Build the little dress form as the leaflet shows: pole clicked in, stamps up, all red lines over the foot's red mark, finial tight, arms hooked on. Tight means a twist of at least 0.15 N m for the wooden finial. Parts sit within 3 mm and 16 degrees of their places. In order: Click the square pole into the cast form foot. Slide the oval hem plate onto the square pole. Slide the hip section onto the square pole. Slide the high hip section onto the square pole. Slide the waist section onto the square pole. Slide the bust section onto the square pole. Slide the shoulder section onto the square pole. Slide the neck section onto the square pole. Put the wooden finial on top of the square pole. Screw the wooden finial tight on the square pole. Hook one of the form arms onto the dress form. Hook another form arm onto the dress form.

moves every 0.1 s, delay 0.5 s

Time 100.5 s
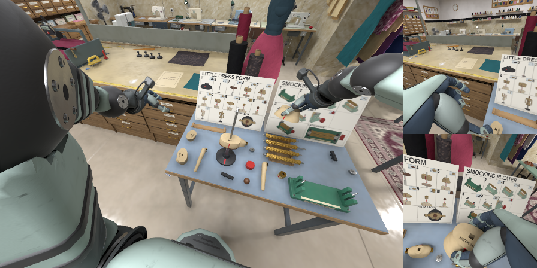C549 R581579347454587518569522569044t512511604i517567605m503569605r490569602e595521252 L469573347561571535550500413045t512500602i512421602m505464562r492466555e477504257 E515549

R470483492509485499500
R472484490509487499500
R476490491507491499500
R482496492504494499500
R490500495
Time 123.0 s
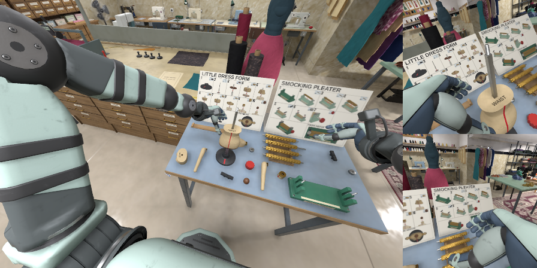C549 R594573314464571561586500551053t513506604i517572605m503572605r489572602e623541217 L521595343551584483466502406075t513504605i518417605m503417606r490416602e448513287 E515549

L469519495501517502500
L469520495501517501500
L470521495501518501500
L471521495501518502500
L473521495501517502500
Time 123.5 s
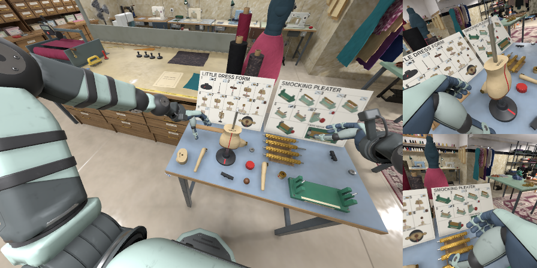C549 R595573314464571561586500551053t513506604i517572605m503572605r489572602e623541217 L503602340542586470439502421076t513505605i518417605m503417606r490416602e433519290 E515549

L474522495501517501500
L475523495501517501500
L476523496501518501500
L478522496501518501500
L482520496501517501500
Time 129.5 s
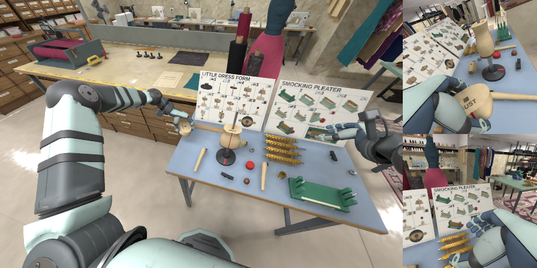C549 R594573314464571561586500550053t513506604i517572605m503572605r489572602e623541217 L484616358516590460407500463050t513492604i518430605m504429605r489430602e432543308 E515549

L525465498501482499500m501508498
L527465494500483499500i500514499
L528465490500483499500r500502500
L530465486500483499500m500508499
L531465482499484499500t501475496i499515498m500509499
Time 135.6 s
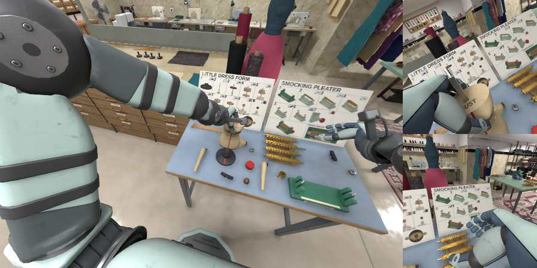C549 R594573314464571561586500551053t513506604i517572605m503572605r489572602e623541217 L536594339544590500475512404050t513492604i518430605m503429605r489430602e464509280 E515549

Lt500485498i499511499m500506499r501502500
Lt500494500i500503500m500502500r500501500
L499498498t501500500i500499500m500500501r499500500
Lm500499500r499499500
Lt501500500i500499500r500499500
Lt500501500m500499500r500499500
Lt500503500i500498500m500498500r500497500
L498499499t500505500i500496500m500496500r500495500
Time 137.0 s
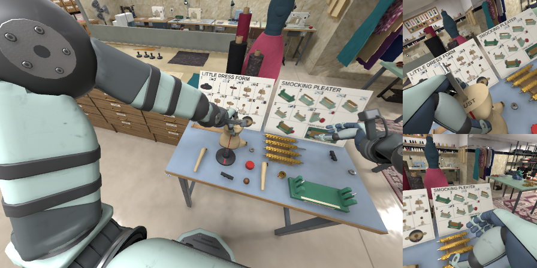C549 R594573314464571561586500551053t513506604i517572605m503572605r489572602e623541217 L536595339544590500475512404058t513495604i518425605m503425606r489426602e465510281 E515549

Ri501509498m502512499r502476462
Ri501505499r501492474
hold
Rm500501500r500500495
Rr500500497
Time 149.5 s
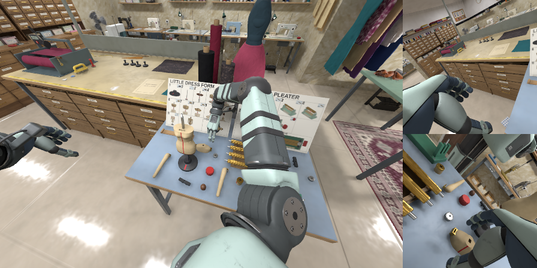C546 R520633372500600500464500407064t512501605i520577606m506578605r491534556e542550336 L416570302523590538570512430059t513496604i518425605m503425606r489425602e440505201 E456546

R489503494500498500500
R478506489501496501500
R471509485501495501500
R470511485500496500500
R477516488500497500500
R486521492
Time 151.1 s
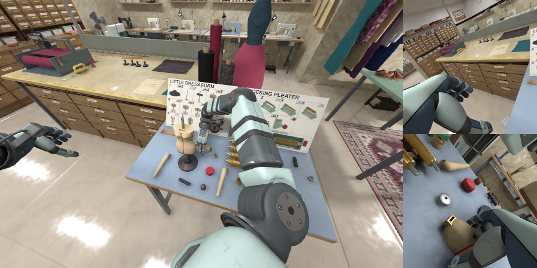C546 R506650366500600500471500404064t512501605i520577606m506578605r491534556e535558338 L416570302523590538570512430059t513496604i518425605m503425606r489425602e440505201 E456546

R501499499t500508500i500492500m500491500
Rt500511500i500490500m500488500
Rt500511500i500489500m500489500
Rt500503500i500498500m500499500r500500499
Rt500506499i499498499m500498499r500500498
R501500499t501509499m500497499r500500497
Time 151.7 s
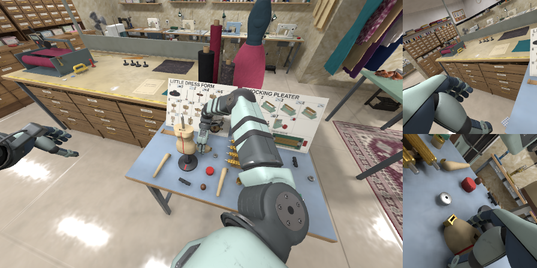C546 R506651366499600500471500404059t513504605i520574606m506576605r491534556e535559339 L416570302523590538570512430059t513496604i518425605m503425606r489425602e440505201 E456546

hold
Rt501510499i500495500m499494499r500500498
Ri500494500m499493499r500500498
Rr500500498
Rm500494499r500500498
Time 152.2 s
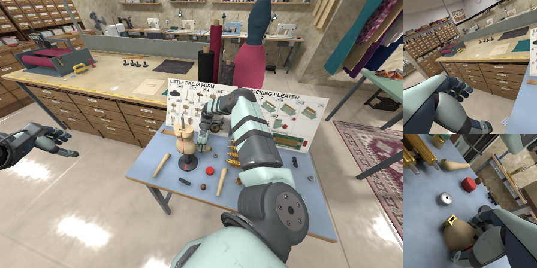C546 R507651366499600500471500404043t512512604i520567605m506567605r491534554e535558339 L416570302523590538570512430059t513496604i518425605m503425606r489425602e440505201 E456546

hold
Rt500510499r500501498
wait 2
R500490499r500501498
R500480500500501500500
R500473505500504500500
R502473511500509500500
R502478514499514500500
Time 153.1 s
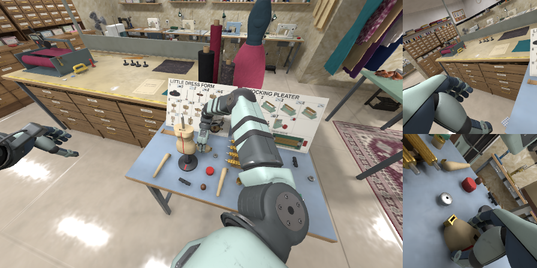C546 R507651366499600500471500404042t513512604i520567605m505567605r491535549e535558339 L416570302523590538570512430059t513496604i518425605m503425606r489425602e441505201 E456546

R502486514499518500500
R501490513499520500500
R500490512499520500500
R499490510499519500500
R498489508500519500500
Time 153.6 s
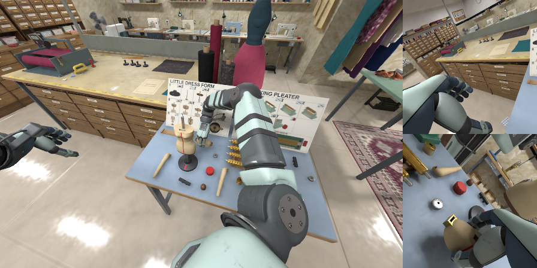C546 R507640369500600500463500407042t512512605i520566605m505566605r491536547e537554338 L416569302523590538570512430059t513496604i518425605m503425606r489425602e441505201 E456546

R497489507500520500500
R496488506499520500500
R496488506499519500500e514497497
R495487505499519500500e514495496
R494485503500519500500
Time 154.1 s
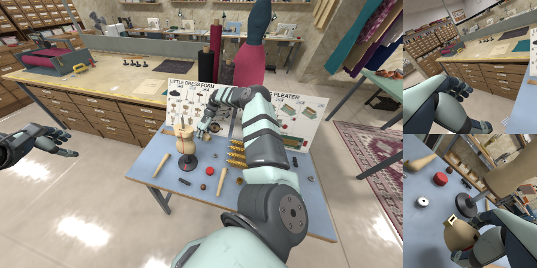C546 R507635376499600498433498426042t512512605i520566605m505566605r491536547e545555338 L416570302523590538570512430059t513496604i518425605m503425606r489425602e440505201 E456546

R493484502500519500500
R492483501499519500500
R491482500499520500500
R489481499499520500500
R489480498499519499500
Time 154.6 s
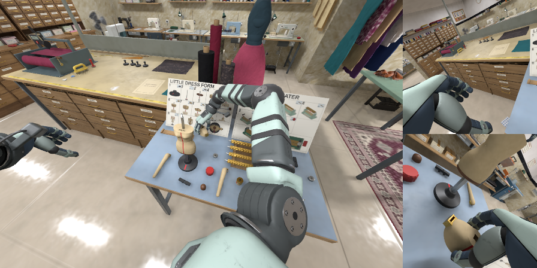C546 R504629380499600497410498457042t512512605i520566605m505566605r491536547e555553335 L416570302523590538570512430059t513496604i518425605m503425606r489425602e440505201 E456546

R488479497499519499500
R488478496500519499500
R487478495500519500500
R487477495499520500500e506497496
R487477495499520499500e502496497
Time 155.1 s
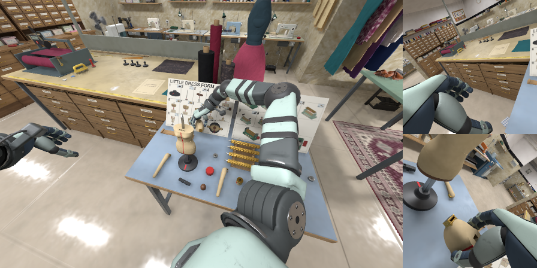C546 R500621381498600496401498488042t512512605i520566605m505566605r491536547e561551333 L416570302523590538570512430059t513496604i518425605m503425606r489425602e440505201 E456546

R486476494499519499500
R485474494500519499500
R485474493500519499500
R485474493500519499500
R485473493499519499500
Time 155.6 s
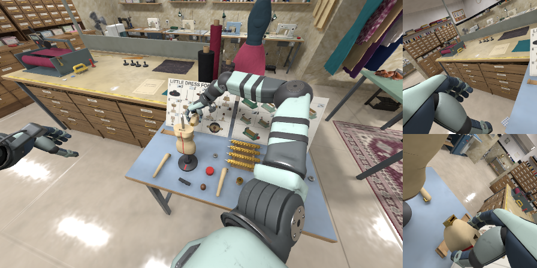C546 R493610380498600495403499523042t512512605i520566605m505566605r491536547e567548330 L416570302523590538570512430059t513496604i518425605m503425606r489425602e440505201 E456546

R486473493499519499500
R485473493500519499500
R486473493500519499500
R486472493500520499500
R487472494500520499500
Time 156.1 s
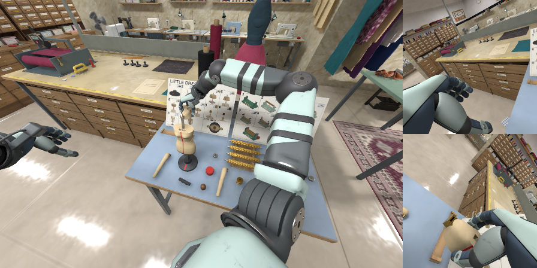C546 R485597377498600495417501555042t512512605i520566605m505566605r491536547e564542328 L416569302523590538570512430059t513496604i518425605m503425606r489425602e440505201 E456546

R487472495500519499500
R489473496500519499500
R491473496500519499500
R493474498500519499500
R495475500500520499500
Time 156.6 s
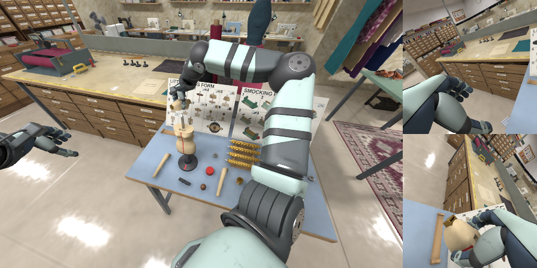C546 R477582374498600495444503583042t512512605i520566605m505566605r491536547e551528323 L416569302523590538570512430059t513496604i518425605m503425606r489425602e440505201 E456546

R498477503500520498500e463487483
R500478505501519498500e462488479
R504478507501519498500t499510499i500496500r500501499e461491478
R507479509501519499500e461497481
R509482510502519499500e463502486
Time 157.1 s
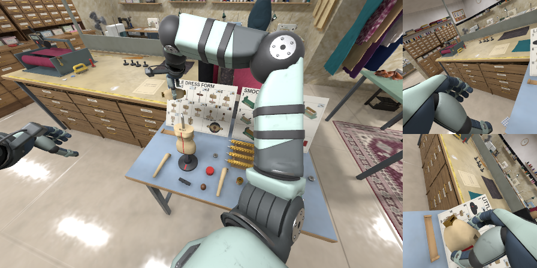C546 R473568374498600495476504597042t512512605i520566605m505566605r491536547e536519316 L416569303523590538570512430059t513496604i518425605m503425606r489425602e441505201 E456546

R509486511503517499500e465507491
R508490508502514499500e471509495
R505494504502510499500e479508498
Re489505499
R502499499501502500500
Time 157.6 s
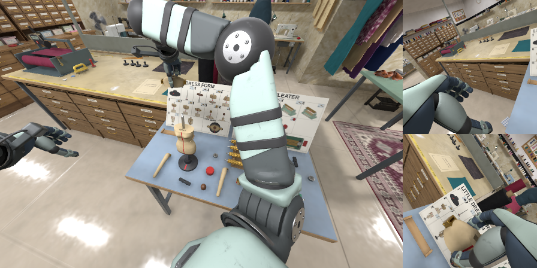C546 R475558379499600497511503599042t511512604i520566606m505566605r491536546e517516306 L416570302523590538570512430059t513496604i518425605m503425606r489425602e441505201 E456546

hold
Rt502510499
hold
hold
R501501499
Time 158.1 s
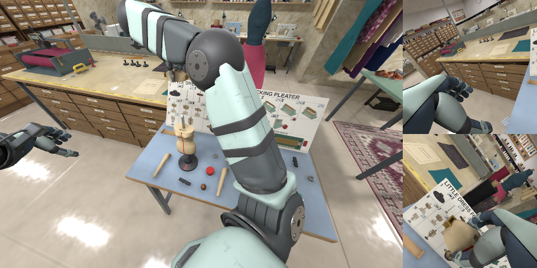C546 R477555381500600500526500597042t511512604i520566606m505566605r491536546e509518303 L416570302523590538570512430059t513496604i518425605m503425606r489425602e441505201 E456546

hold
hold
hold
B496501500
B486504499
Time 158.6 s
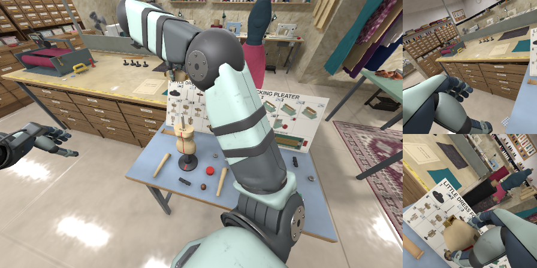C546 R477555381500600500527500596042t512512605i520566606m505566605r491536546e509518303 L416569302523590538570512430059t513496604i518425605m503425606r489425602e441505201 E456546

B471509497
R504497493500500500500 B457513496
B448516496
R503495492 B444517496
B446516495
B452514495
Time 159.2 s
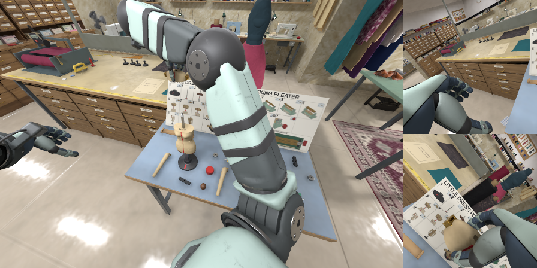C546 R477556381500600500527500596042t512512605i520566606m505566605r491536546e511517302 L416570302523590538570512430059t513496604i518425605m503425606r489425602e442505199 E456546

B464511496
B479506498
hold
R499502503
hold
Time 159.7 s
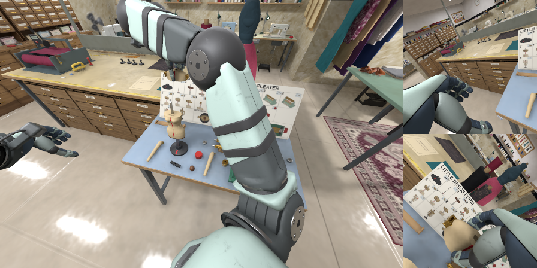C546 R477554382500600500527500596042t512512605i520566606m505566605r491536546e508518305 L416569302522589539570513430059t513496604i518425605m503425606r489425602e440505202 E456546

hold
hold
hold
hold
hold
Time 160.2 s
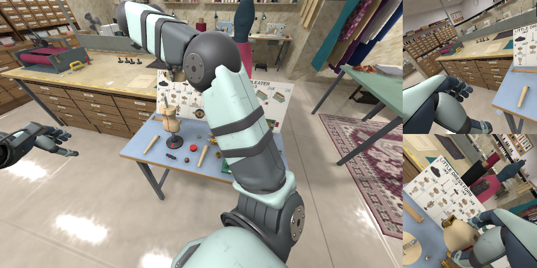C546 R477555382500600500527500596042t512512605i520566606m505566605r491536546e508519305 L415569303523590538570512430059t513496604i518425605m503425606r489425602e440505202 E456546

hold
hold
R502512497
R504524494e516493502
R504528494
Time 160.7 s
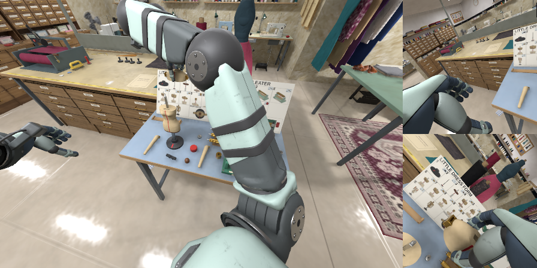C546 R477555382500600500527500596042t512512605i520566606m505566605r491536546e509518304 L416569302523590538570512430059t513496604i518425605m503425606r489425602e441505201 E456546

R502524496
R500515498500500501500
hold
R500500498
hold
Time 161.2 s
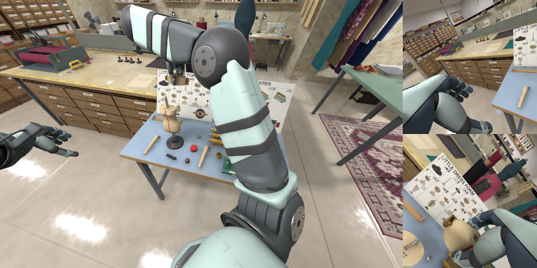C546 R478562381501600500527500596042t512512605i520566606m505566605r491536546e514516304 L416569302523590538570512430059t513496604i518425605m503425606r489425602e441505201 E456546

R499498497
R489498496500500499500
R476499494501499498500
R469499492
R469499492
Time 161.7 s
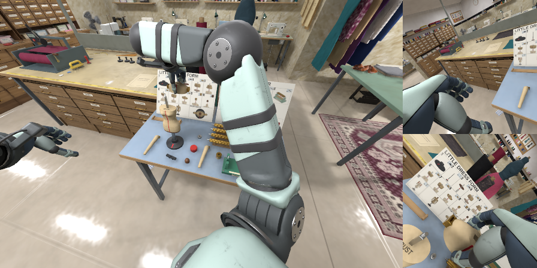C546 R478568380500600500527500596042t512512605i520566606m505566605r491536546e516516305 L416570302523590538570512430059t513496604i518425605m503425606r489425602e441505201 E456546

R479501493
R489504495
R497504498500500500500
hold
hold
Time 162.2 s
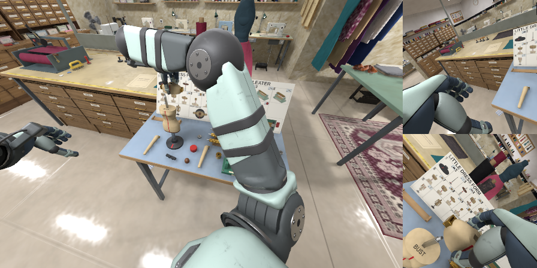C546 R469567378501600501526499597042t512512605i520566606m505566605r491536546e508519304 L416569302523590538570512430059t513496604i518425605m503425606r489425602e441505201 E456546

hold
hold
hold
R501500499t500511498i499496499m501495499
R501502499
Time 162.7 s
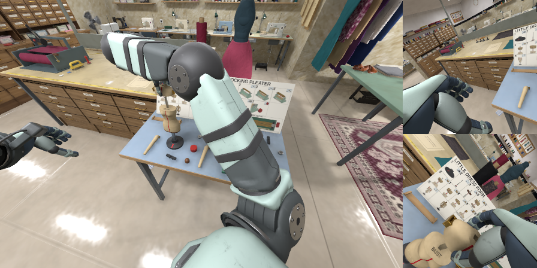C546 R463569377502600501526499597042t512512605i520566606m505566605r491536546e502522303 L416569302523590538570512430059t513496604i518425605m503425606r489425602e441505201 E456546

R501505499
R501505499
R501505499
R501505499
R501505498
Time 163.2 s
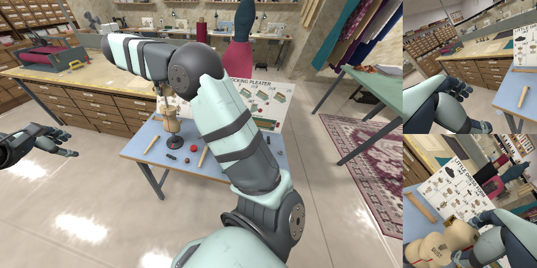C546 R463569377502600501526499597042t512512604i520566605m506566605r491536546e502522303 L416569302523590538570512430059t513496604i518425605m503425606r489425602e441505201 E456546

R501505498
R501504499
R501504499
R501505499
hold
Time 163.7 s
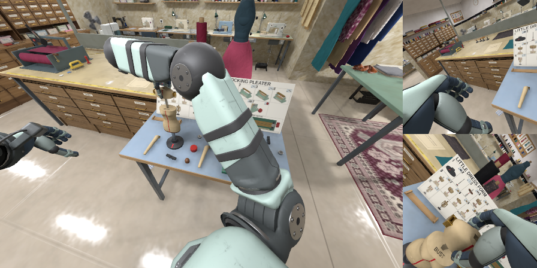C546 R463572377502600501526499597042t512512604i520566605m506567605r491536546e503522304 L416569302523590538570512430059t513496604i518425605m503425606r489425602e441505201 E456546

hold
hold
hold
hold
hold
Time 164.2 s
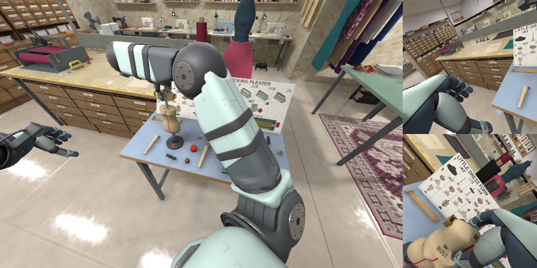C546 R463575377502600501526499597042t512512604i520566605m506567605r491536546e503522305 L416569302523590538570512430059t513496604i518425605m503425606r489425602e441505201 E456546

R502498499
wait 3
R501510499
R501521499500501500500
R501525499t501510499i500496500m499494499
R500522499
R501516499
